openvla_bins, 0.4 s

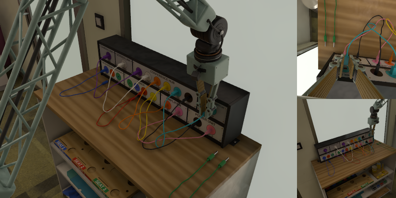R 218 43 1097, 10 78 62, -68 -41 61, 14. Base. Camera 817, 0 -83 -56

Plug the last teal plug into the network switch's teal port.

133 125 132 128 128 128 0 128 128 128
